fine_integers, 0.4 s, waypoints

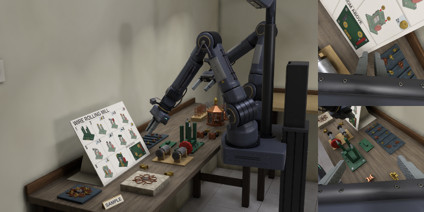R 364 -233 277, 45 65 -61, 78 -62 -9, 110. L 519 159 126, 53 20 -82, 69 -66 28, 13. Camera -203 1873 670, 35 -91 -22, -93 -36 -2
36448,-23269,27719,-22530,-10182,-10485,11000,51900,15858,12643,26729,12694,9137,1266

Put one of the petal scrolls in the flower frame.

36429,-23283,27723,-22519,-10193,-10496,11000,54806,8710,8797,26005,13634,8836,1266
